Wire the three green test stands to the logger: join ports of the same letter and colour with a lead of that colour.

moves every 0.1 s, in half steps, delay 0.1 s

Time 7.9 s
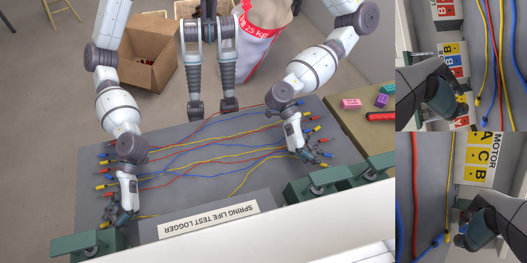C555 R420700306432550446559494420010t521537653i523579655m508554593e392656458 L597695358580550467535506593009t521463653i523421655m509446593e648640473

R493522496 L503504497
R500514500 L503506497
R498506500500490502500 L503504497
R495506497500476500500 L502504498
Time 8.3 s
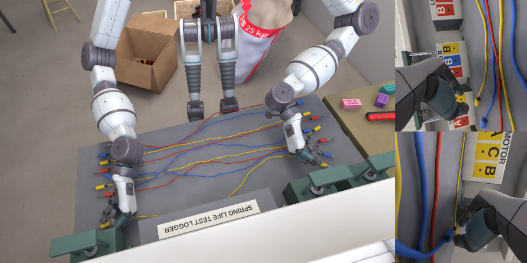C555 R419704305434550444562494422010t520536653i523579655m508554593e391656458 L598695357580550467535506593009t521463653i523421655m509446593e647640473

R489504495500466500500
R489502494500462500500t502501500 L500502498
R489502494502462498500 L501504496
R489500494502462498500 L503504497
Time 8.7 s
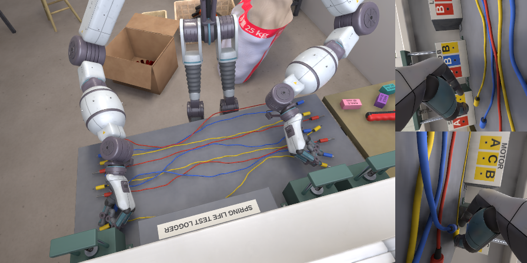C555 R418704304446549431577494436010t521536653i523579655m508554593e382649458 L598696357580550467535506593009t521463653i523421655m509446593e647640473

R489500494500462498500 L502504498
R489500495500462498500 L502504498
R487500493502462498500 L507510497
R485500493502462500500t499500500i500501500 L514524493
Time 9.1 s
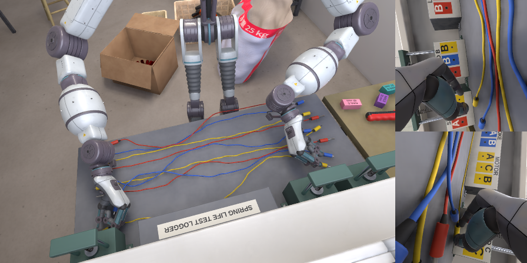C555 R418704302470549418592494462009t522537653i523578655m508554593e367631451 L599697357580550467535506593009t521463653i523421655m509446593e647641473

R488500497502480500500 L518532494
R497502505500508498500 L513530497
R506504510500524498500i499502501 L506524499
R508506508500526500500 L502518500
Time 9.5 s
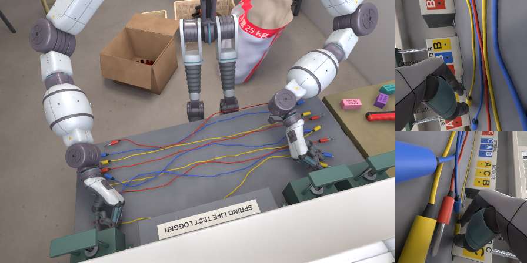C555 R417705302476550417595493468010t521537653i523579655m508554593e367631451 L601703355580550467535506593009t521463653i523421655m509446593e646642474

R507504504500524502500 L500512500
R507508504500524500500 L500512500
R504506501500520500500i500499499
R503504503t501500500 L500504500
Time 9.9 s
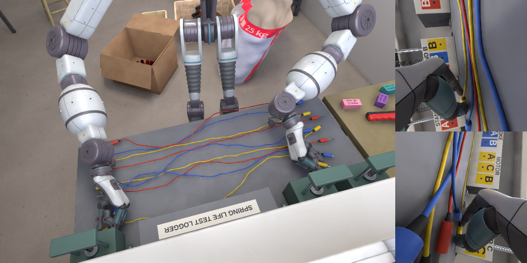C555 R417706303461550423588494452010t520537653i523580656m508554593e373640455 L602705355580549467535506593009t520463653i523421655m509446593e646642474

Rt502500500 Lt502500500i500499500
hold
Lt503500500
R500490500t503499500
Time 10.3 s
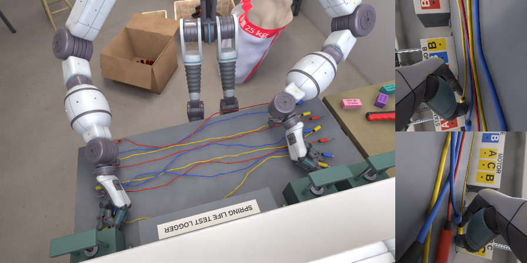C555 R417706303459550423586494450010t520537653i523580655m508555593e374641456 L602705356580549467535506593009t520463653i523421655m509446593e646642474

R501472504502502502500 Li500499501
R503458507506506510500 Lt504500500
R506456511512510519500t499500500
R508460518517512524500 Li500499500
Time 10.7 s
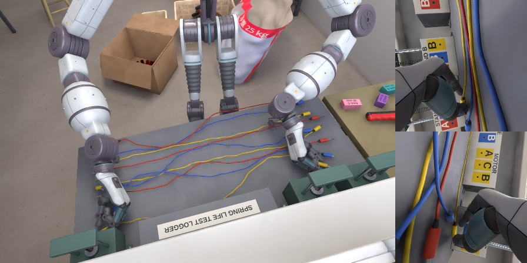C555 R417701305456550425585498448010t523536653i523579655m508555593e370637455 L602705356580549467535506593010t520463653i523421655m509446593e646642474

R509466524519514525500 Lt505500500
R509474526518512522500
R510484529514510519500e496484481
R505494522510506512500e498492489 Lt505500501
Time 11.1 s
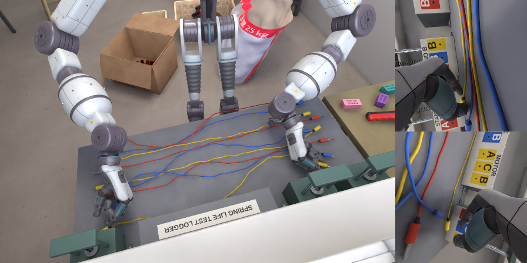C555 R419693311440549437579521442010t521536653i523579655m508555593e366629448 L602705355580549467535506593010t520463653i523420655m509446593e646642474

R502498509503504505500e499498496
Re500500498 Lt506500501
hold
hold
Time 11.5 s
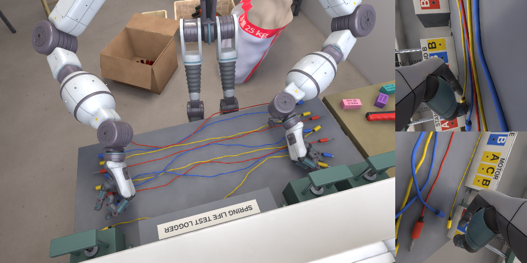C555 R419692313437548439576525440010t521536653i523579655m508555593e366628447 L601705355580549467535506593010t520463654i523420655m509446593e646642474

Li500501500
hold
R500502498 Lt506500500
hold
hold
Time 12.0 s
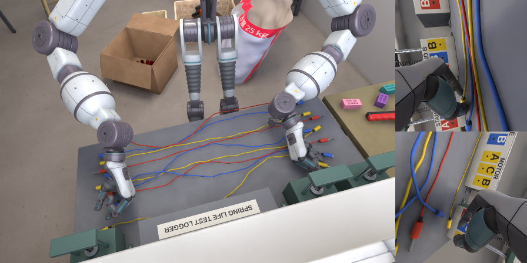C555 R419693313437548439576525440010t521536653i523579655m508555593e366628447 L602705355580549467535506593010t521463653i523421655m509446593e646642474

R503502497 Lt507500500
R505520487
R507540477
R507546479502500500500
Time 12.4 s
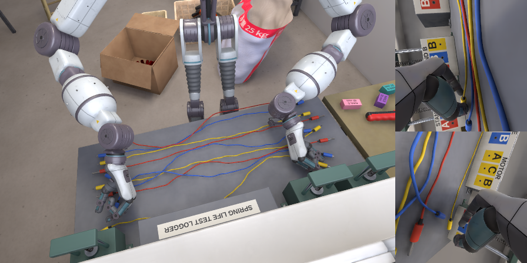C555 R420697310437548439576525440010t521536653i523579655m508555593e369631446 L602705355580549467535506593010t521463653i523421655m509446593e646642474

R505538487 Lt507500500
R501526494
R500518502 Lt507499500
R499510512
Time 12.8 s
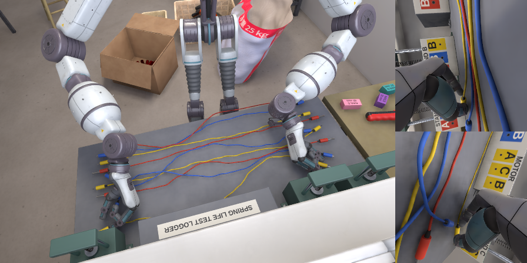C555 R420703309436548440576526440010t521536653i523579655m508555593e372634445 L602705355580549467535506593010t521464653i523421655m509446593e646642474

R499506524
R499504534 Lt507499500
R498500536
R499490524
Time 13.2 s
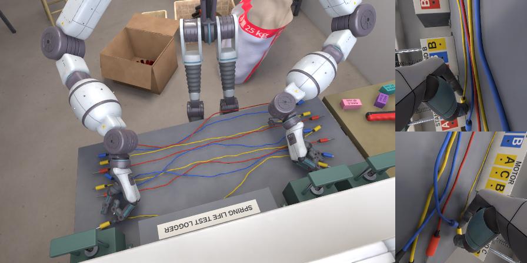C555 R420703315436548440576526440010t521536653i523579655m508555593e370634449 L602705355580549467535506593010t521463653i523421655m509446593e646642474

R500480508498500498500
R501478496492502492500 Lt508499501
R502486492485504484500
R504492491482506480500
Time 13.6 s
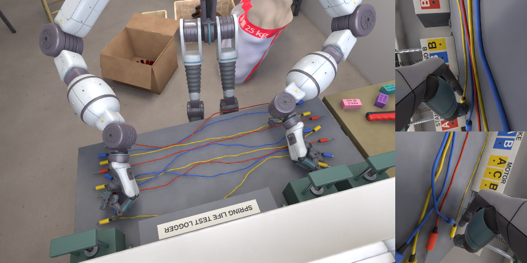C555 R420700315439549438577517438010t521536653i523579655m508555593e369634453 L602705355580549467535506593010t521463654i523421655m509446593e646642474

R503492488482506478500 Lt508499500
R505492489482506478500
R504492491481506482500
R503496495488504489500
